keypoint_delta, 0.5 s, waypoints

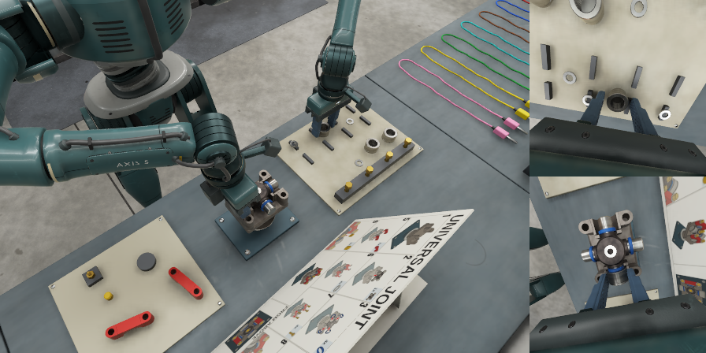R -46 590 328, 10 99 7, 63 -1 -78, 33. L 160 695 617, 0 100 0, -79 0 -61, 45. Base. Camera 716, 1 83 55, 100 -1 0

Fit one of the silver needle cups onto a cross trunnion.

R499500498504500497497500505 L501501500502499503495499498 B500500500
